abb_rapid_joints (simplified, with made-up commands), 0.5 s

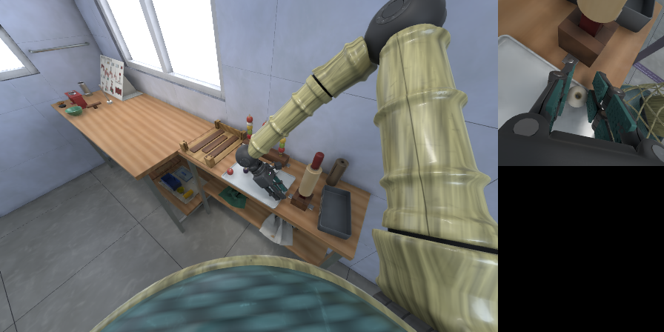R joints 123 16 35 120 113 77 8, 534 -183 43, -24 -59 -77, -93 37 1, 29. Torso joints 572. Head -6 46. Camera 131 -8 642, 69 -7 -72, -10 -99 0
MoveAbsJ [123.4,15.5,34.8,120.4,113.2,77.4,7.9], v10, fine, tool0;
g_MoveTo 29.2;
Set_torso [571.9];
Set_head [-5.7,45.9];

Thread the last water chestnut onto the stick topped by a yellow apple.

MoveAbsJ [129.2,17.4,36.8,119.6,113.7,82.0,-0.9], v150, fine, tool0;
g_MoveTo 25.3;
